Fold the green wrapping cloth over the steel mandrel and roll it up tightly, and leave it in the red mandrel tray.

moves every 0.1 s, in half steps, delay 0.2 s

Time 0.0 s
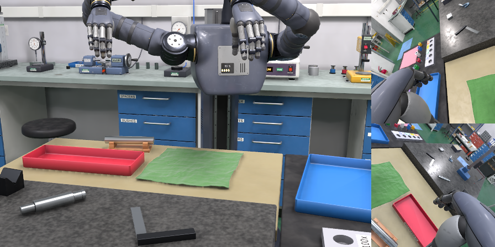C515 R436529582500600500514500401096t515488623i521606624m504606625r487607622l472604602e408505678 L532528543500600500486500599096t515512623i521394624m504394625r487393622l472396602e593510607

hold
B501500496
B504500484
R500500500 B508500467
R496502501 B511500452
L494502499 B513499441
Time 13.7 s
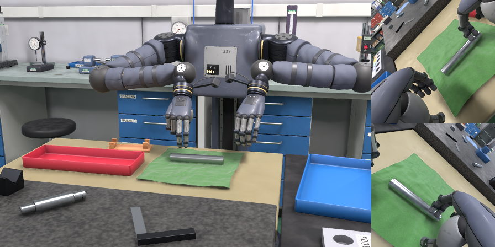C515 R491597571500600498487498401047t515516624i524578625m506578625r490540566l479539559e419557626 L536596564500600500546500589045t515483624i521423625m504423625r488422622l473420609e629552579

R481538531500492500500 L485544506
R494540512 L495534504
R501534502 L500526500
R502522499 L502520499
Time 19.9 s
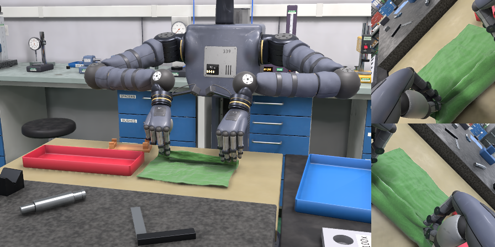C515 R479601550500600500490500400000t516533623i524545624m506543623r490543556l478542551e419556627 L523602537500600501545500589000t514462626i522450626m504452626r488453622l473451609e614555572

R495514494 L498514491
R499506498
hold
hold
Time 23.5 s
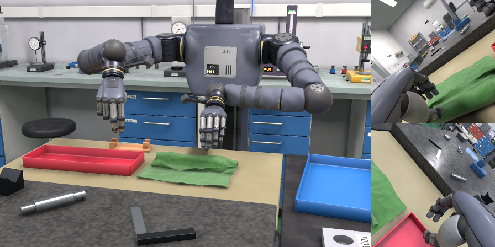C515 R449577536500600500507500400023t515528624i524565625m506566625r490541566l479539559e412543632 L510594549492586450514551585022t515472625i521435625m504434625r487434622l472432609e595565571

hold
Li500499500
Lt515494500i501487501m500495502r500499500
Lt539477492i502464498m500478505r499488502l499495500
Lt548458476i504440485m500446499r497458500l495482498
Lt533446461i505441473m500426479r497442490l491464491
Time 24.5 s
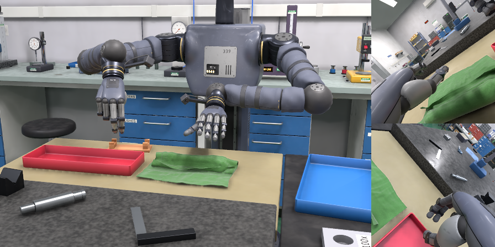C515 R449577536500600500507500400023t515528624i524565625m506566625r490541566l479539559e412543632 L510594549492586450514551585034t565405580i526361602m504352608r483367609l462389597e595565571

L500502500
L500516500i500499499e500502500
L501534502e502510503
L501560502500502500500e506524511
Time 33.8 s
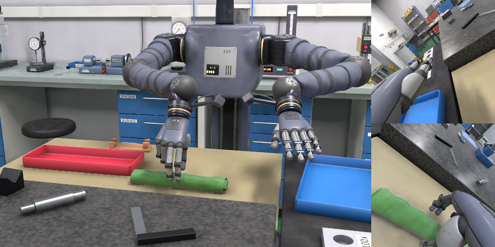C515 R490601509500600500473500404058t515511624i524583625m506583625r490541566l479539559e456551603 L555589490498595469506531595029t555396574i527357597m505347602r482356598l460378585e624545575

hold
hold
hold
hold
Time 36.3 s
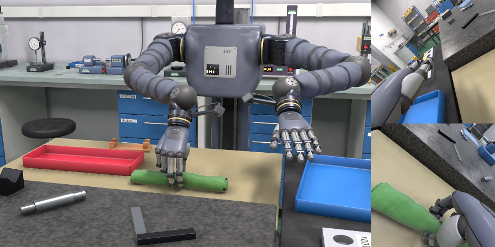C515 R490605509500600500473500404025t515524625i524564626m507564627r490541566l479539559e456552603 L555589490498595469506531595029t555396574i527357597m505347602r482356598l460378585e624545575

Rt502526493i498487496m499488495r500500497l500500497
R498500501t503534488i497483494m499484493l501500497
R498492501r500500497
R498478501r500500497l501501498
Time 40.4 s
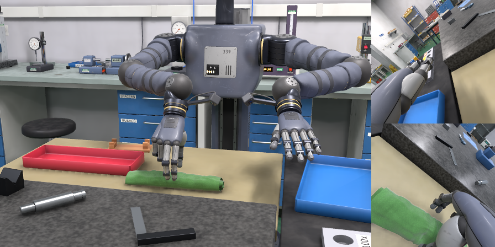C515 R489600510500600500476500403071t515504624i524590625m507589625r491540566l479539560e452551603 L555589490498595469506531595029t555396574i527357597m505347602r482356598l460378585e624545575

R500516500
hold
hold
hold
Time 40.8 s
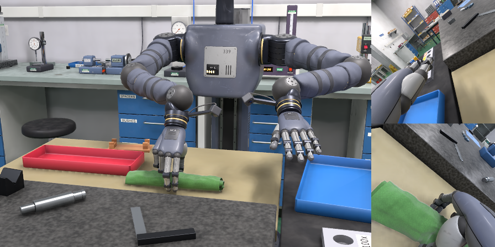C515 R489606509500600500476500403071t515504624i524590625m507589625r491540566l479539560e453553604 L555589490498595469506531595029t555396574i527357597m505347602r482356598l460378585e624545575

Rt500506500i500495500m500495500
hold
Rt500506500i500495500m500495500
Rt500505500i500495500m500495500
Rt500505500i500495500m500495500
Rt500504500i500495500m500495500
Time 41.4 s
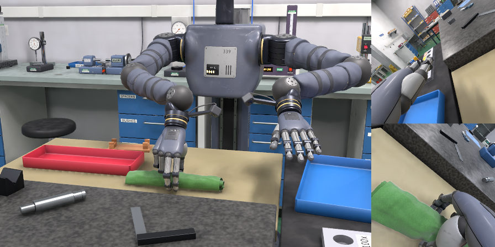C515 R489606509500600500476500403059t515510624i524584625m507584625r491540566l479539560e453553604 L555589490498595469506531595029t555396574i527357597m505347602r482356598l460378585e624545575

Rt500504500i500495500m500495500
Rt500504500i500495500m500495500
Rt500504500i500495500m500495500
Rt499504500i500495500m500495500
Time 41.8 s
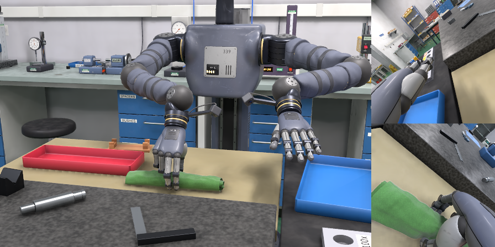C515 R489605509500600500476500403047t515515624i524578625m507577626r491540566l479539560e453552604 L555589490498595469506531595029t555396574i527357597m505347602r482356598l460378585e624545575

Rt499504500i500495500m500495500
Rt500504500i500495500m500494500
Rt500504500i500495500m500494500
Rt500504500i500495500m500494500
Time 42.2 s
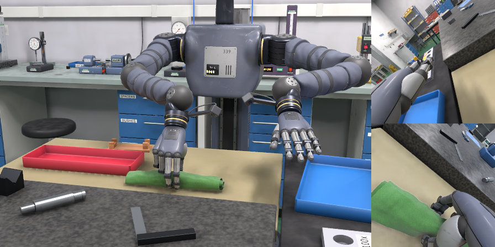C515 R489605509500600500476500403036t515520624i524571625m507571626r491540566l479539560e453552604 L555589490498595469506531595029t555396574i527357597m505347602r482356598l460378585e624545575

Rt500504500i500495500m500494500
Rt500504500i500494500m500494500
Rt500505500i500494500m500493499
Rt500505500i500493500m500492499
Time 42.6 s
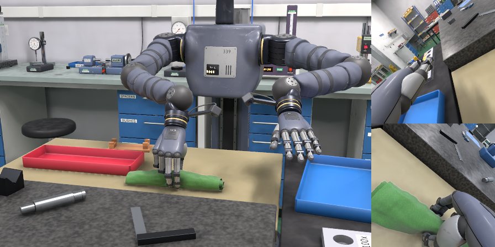C515 R489605509500600500476500403026t515524624i524566626m507565626r491540566l479539560e453552604 L555589490498595469506531595029t555396574i527357597m505347602r482356598l460378585e624545575

Rt500504500i500492500m499492499
Rt500503499i499491499m499498498
R500502503t500507499i499494498m499495498
Rt502522494i498488495m499489495r499501498l500500499
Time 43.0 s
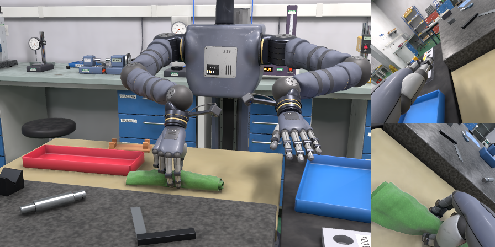C515 R489605509500600500476500403024t515522625i525561627m507561627r491540566l479539560e453552604 L555589490498595469506531595029t555396574i527357597m505347602r482356598l460378585e624545575

Rt504536488i496482493m499482493r500500497l500500497
Rt505545481i495477490m499478489r500500497
Rr500500497l501500497
Rr500500497
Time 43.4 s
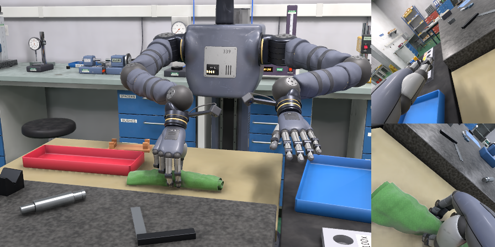C515 R489606510500600500476500403020t515525625i524559626m506559626r490540564l479539558e453553604 L555589490498595469506531595029t555396574i527357597m505347602r482356598l460378585e624545575

Rr500500497l501500498
Rr500500497l500500498
Rl500500498
Rt506541482i497477490m501480489r500501497l500500498
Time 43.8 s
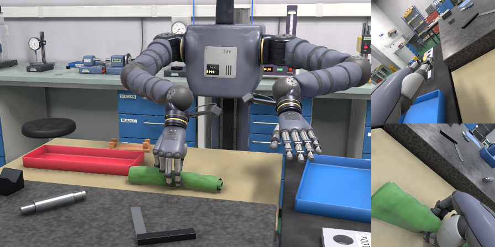C515 R489606510500600500476500403016t514527624i522559626m504558626r490540560l479540555e453553604 L555589490498595469506531595029t555396574i527357597m505347602r482356598l460378585e624545575

Rl500501498
R503490500
R507476500m501480489r499501499l500501499
R512458503l500501499
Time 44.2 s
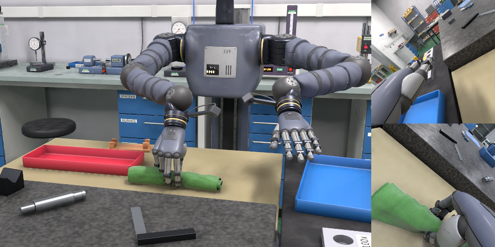C515 R488606510500600500476500403016t514528624i525559626m504558626r491541557l479540552e453553604 L555589490498595469506531595029t555396574i527357597m505347602r482356598l460378585e624545575

R515446514r499501499
R518452534m499480489r500502499
R520470555
R523488568e459498515
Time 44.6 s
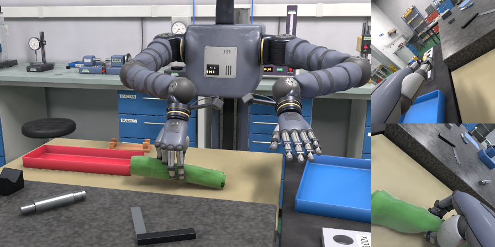C515 R491598511500600500476500403014t513529624i526559626m506557626r490542556l478541551e451549604 L555589490498595469506531595029t555396574i527357597m505347602r482356598l460378585e624545575

R524494572t507539482m499480489e462500516
R524496572e468506517
R524500572e472508516
R520508560e480510513
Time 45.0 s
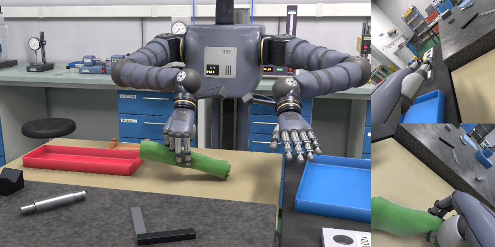C515 R496596526500600499476499403013t513530624i526559626m506557625r490543556l478541551e443550607 L555589490498595469506531595029t555396574i527357597m505347602r482356598l460378585e624545575

R513518545e487514510
R508526531e492516509
R507530522e496520508
R505526516e498512504
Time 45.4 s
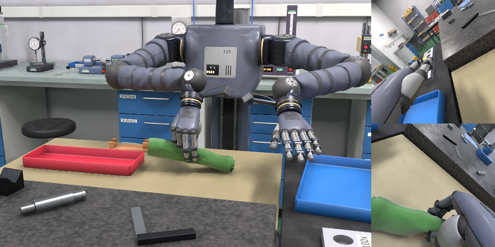C515 R499600537500600500476499403012t512530624i526558626m507557626r490543556l478541551e439553610 L555589490498595469506531595029t555396574i527357597m505347602r482356598l460378585e624545575

R503520510
R501510504
hold
hold
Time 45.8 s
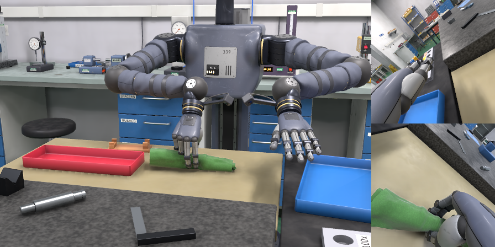C515 R500605540500600500476500403011t512531623i526558626m507557626r490543556l478541551e439556611 L555589490498595469506531595029t555396574i527357597m505347602r482356598l460378585e624545575

hold
hold
hold
R500500500t506527490i495486495m499488493r500499502l500500501
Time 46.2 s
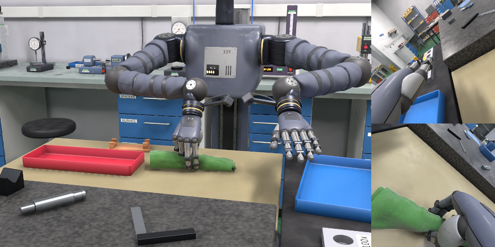C515 R500605540500600500476500403011t512531623i526558626m507557626r490543556l478541551e439556611 L555589490498595469506531595029t555396574i527357597m505347602r482356598l460378585e624545575

R500498500t504504498i498505499m499506498r500497504l501498505
R500494500t503486501i499518500m500518500r500498508 L500500503
R500484500t503482501i499520499m499521499r500499505l501498506 L490504513
R500468500t501482501i499517499m499517499 L479510525497500500500
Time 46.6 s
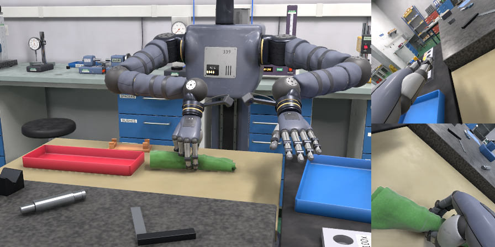C515 R500606540500600500476500403016t514531623i524562626m507562625r490541559l479540554e439556611 L555589490498595469506531595029t555396574i527357597m505347602r482356598l460378585e624545575

R497452502t500492501i499507500m499507500r500500502l500500503 L462516546493502500500
R490440503500498500500t500499500i500501500m500501500r500500502 L448524561493502500500
R467442502500494500500t500502500m500498500r500500502 L439528572493502500500e485522496
R440452502500488500500 L434530576493502500500e474522492
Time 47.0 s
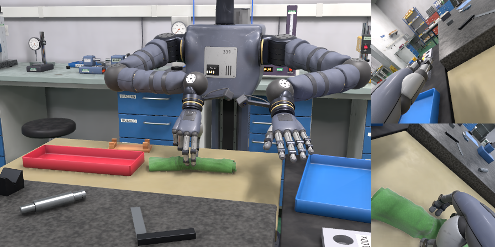C515 R500598540500600500476500403054t515512625i523581625m506581625r490540564l479539559e438552610 L549592497497594466507534594029t555396574i527357597m505347602r482356598l460378585e623549575

R421462504500484500500i500499500r500500501 L431532578491502502500e468528491
R412468503500482500500 L433532577491502502500
R411472504500482500500 L436532578493502500500
R411472504502482499500e444478549 L436530578493502500500
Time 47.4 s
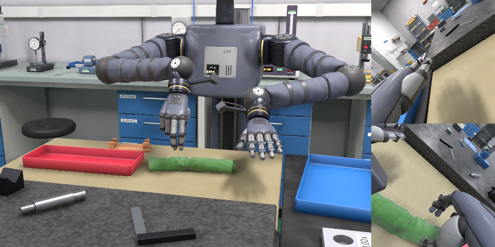C515 R486588541500600500486500401051t515514624i523580625m506580625r490540566l479539560e425547618 L535598513496591460508540591030t555396574i527357597m505347602r482356598l460378585e617555573

R411472504502482499500 L436530578493502500500
R411472504500482500500 L436532578492504499500e436536495
R418474504500482500500 L438532574492504499500e436536498
R427476502500484500500 L443528567493502500500e437536502
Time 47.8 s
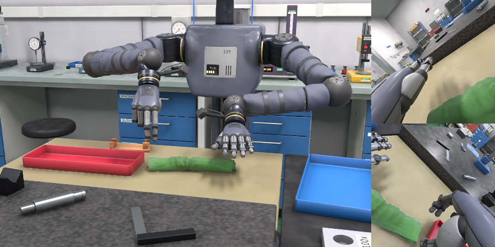C515 R467582541500600500499500400050t515514624i523579625m506580625r490540566l479539560e414543629 L521605530495589455509546588030t555396574i527357597m505347602r482356598l460378585e604563572

R446482500500488500500 L458520551496500501500e451528504
R464488502 L472514533496500501500e468518504
R484496502500496500500 L486508515
hold
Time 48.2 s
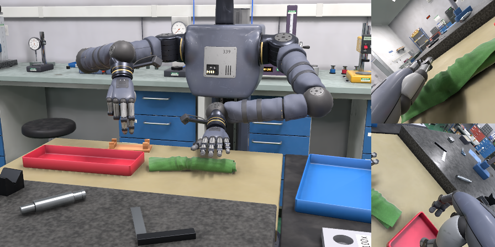C515 R453577542500600500510500400050t515514624i523579625m506580625r490540566l479539560e409542635 L510610542494586450510550586030t555396574i527357597m505347602r482356598l460378585e594570572

hold
hold
hold
L499514498500492500500
L496528495500486500500
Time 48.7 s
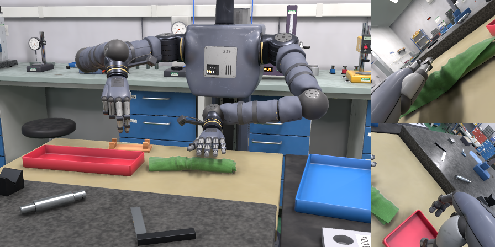C515 R452577542500600500511500401050t515514624i523579625m506580625r490540566l479539560e409542635 L509611544494586449510551585030t555396574i527357597m505347602r482356598l460378585e593570572

L493536490502488499500
L494532482
R500498500 L495520466
L493506450e497488492
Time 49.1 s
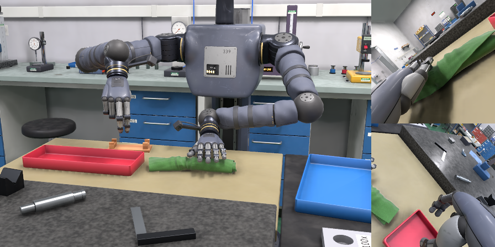C515 R452577542500600500511500401050t515514624i523579625m506580625r490540566l479539560e409542635 L508617542498586450504550586030t555396574i527357597m505347602r482356598l460378585e588574574

L492506442500500500500e496484491
L490506440t501501502e492488493
L492506442e491490494
L492506442e489490496
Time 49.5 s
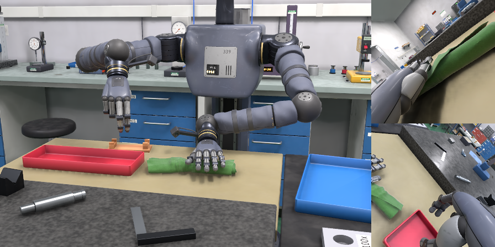C515 R452577542500600500511500401050t515514624i523579625m506580625r490540566l479539560e409542635 L507617533498586449503551586029t554395573i527357597m505347602r482356598l460378585e588572573

L493508440t501501502e488492497
L493512440e483494498
L493514440t502501501e480494497
L493514440t498499500e479494498
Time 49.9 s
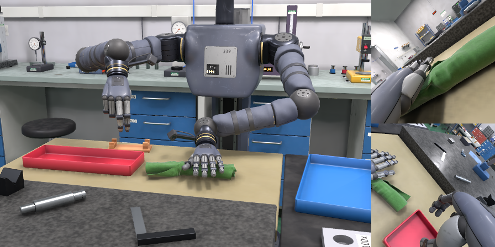C515 R452576542500600500511500401050t515514624i523579625m506580625r490540566l479539560e409542635 L504616519497586449503551586030t556396575i527357597m505347602r482356598l460378585e585569572

L492512442
L490512443t501500500
L489510441t501500500
L490510440t499500500
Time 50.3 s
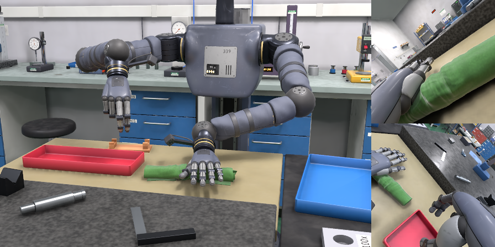C515 R452576542500600500511500401050t515514624i523579625m506580625r490540566l479539560e409542635 L502617507497587450503550587029t555396575i527357597m505347602r482356598l460378585e580568571

L492512439t499500500
L492512442t501500500e460494503
L490504450t502501500
L493498460t501500499
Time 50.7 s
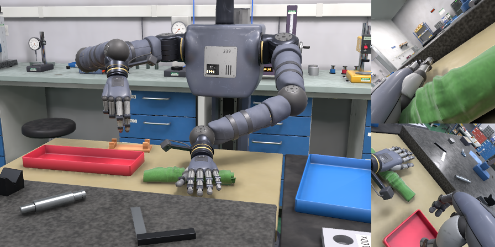C515 R452577542500600500511500401050t515514624i523579625m506580625r490540566l479539560e409542635 L500618494498587451503549587029t555396575i527357597m505347602r482356598l460378585e573566572

L496498478
hold
hold
hold
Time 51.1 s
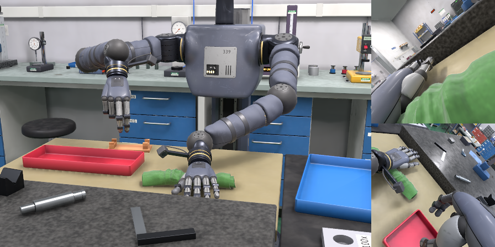C515 R452577542500600500511500401050t515514624i523579625m506580625r490540566l479539560e409542635 L499618487498586450504550586030t556396574i527357597m505347602r482356598l460378585e568566572

hold
hold
hold
Lt499500500
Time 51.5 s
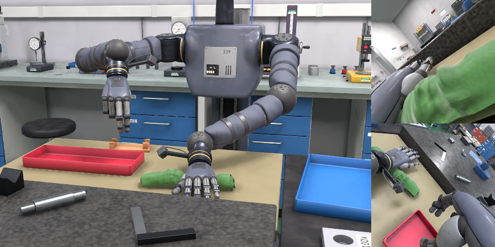C515 R452577542500600500511500401050t515514624i523579625m506580625r490540566l479539560e409542635 L499618487498586449503551586030t556396574i527357597m505347602r482356598l460378585e568566572

hold
Rt500498500i500502500m500502500
Rt500496500i500504500m500504500 L502500506
L502500513
L503500520
L505502526
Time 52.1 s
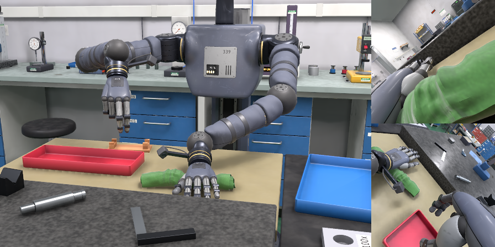C515 R452577542500600500511500401056t515512624i523582625m506583625r490540566l479539560e409542635 L499618488498586449503551586030t555396574i527357597m505347602r482356598l460378585e569566572

L505504526
L505506521
R505502494500502500500 L504502512
R513504488 L502492506
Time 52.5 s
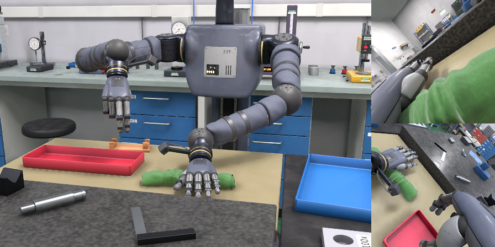C515 R452577542500600500511500401058t515510624i523583625m506584625r490540566l479539560e409542635 L500617493498587450503550587030t555396574i527357597m505347602r482356598l460378585e573566571

R525506479501504502500 L503470500t498500501e511482492
R536508471501506502500 L504444499t498499501e516468485
R544508462498508501500 L525428504503500500500t500499500
R552510456500510500500 L553428511506500501500t502500500
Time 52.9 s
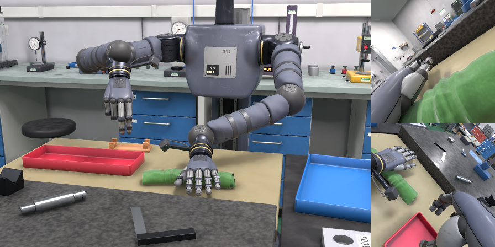C515 R455578539500600500509500400058t515510624i523583625m506584625r490540566l479539560e413542630 L500613494498586450503550586030t554396575i527357597m505347602r482356598l460378585e576563570

R559512452500510500500 L578440514507500500500
R562512449498510501500 L593456518509500498500t502501500e600470498
R560512450498510501500 L600466518510500500500e602468504
R557512453498512501500 L601466519510500500500t499500500
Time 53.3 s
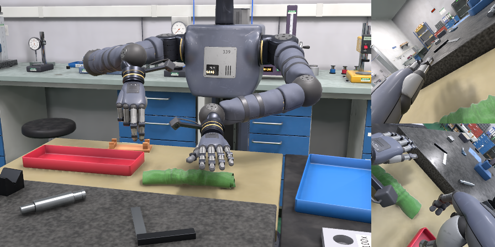C515 R467580529500600501502501400058t515510624i523583625m506584625r490540566l479539560e424543619 L513599497498588453503547588029t556396575i527357597m505347602r482356598l460378585e594556568

R557514453500512500500 L601468519512500499500t499500500
R560516453500510500500 L600466518512498499500
R563520461498510501500e569498462 L599466519510498500500
R563526468497512500500e565502470 L600466521510500500500e590468538
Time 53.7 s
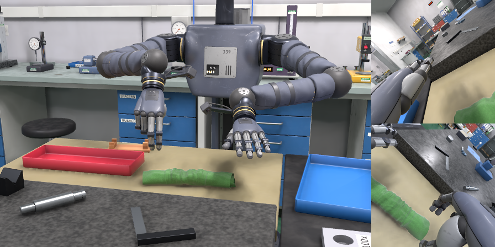C515 R479583518500600501493501400058t515510624i523583625m506584625r490540566l479539560e438543608 L534592501498591460503540591030t555396575i527357597m505347602r482356598l460378585e615551571

R558526477497510500500 L597468520510500500500e583466541
R550528487498508501500 L590468518509500498500e574468542
R537524493500506500500 L572476514509500498500
R525516497500504500500 L552482509
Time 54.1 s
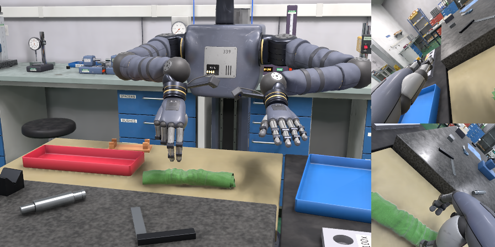C515 R493589512500600500486500401058t515510624i523583625m506584625r490540566l479539560e451544603 L556585506498594466503534594030t555396575i527357597m505347602r482356598l460378585e633544580

R513508498 L526490505
L507496502502500499500
L500500500
hold
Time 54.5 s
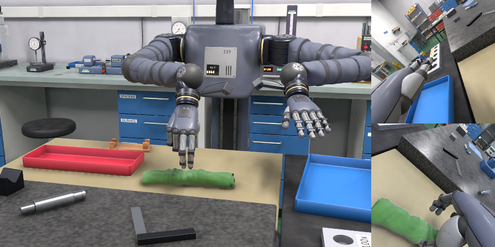C515 R498592511499600500483500401058t515510624i523583625m506584625r490540566l479539560e455545602 L565582508499595469503531595030t555396575i527357597m505347602r482356598l460378585e639542584

Rt500499500i500501500m500501500
R498510504t500497500i500503500m500502500
R494526509499500498500
R494542509
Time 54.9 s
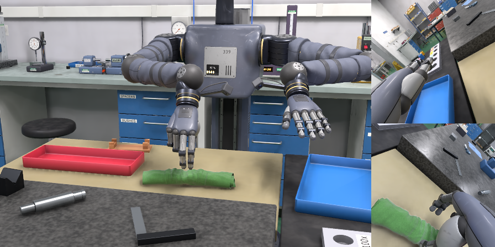C515 R497592511499600500483500401059t515510624i523584625m506584625r490540566l479539560e454546602 L565582507499595469503531595030t555396575i527357597m505347602r482356598l460378585e638542584

R496552508
R498550504
R500542503
R500526500500498500500
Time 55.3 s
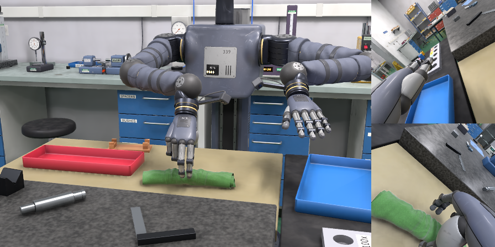C515 R496601513500600500483500401063t515508624i523586625m506585625r490540566l479539560e453551603 L565582507499595469503531595030t555396575i527357597m505347602r482356598l460378585e638542584

hold
hold
Rt500502500i500497500m500499500
Rt500505500i500494500m500495500
